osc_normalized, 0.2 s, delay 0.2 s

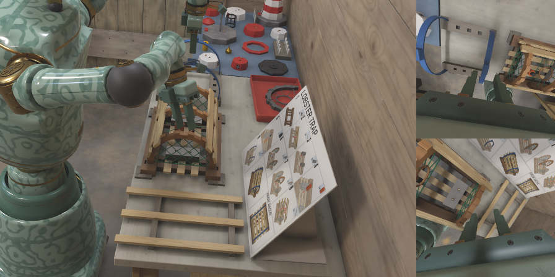R 483 -135 186, 30 -25 -92, 70 -60 39, 36. L 478 271 216, 0 0 -100, 0 -100 0, 36. Base. Camera 506 -1212 956, 3 80 -60, 100 3 9

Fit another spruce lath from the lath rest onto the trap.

[-0.025, -0.105, -0.020, 0.070, 0.060, -0.196, 0.35, 0.000, 0.000, 0.000, 0.000, 0.000, 0.000, 0.34, 0.000, 0.000, 0.000]
